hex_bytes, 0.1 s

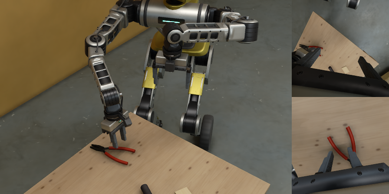R -124 1113 1168, 10 99 -7, -59 0 -81, 42. L 79 893 1250, 0 100 0, 97 0 -25, 110. Camera 1174, -1 61 79, 100 2 0

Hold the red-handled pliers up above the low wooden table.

7EB83689A7FE8718079F5800800800800800800000
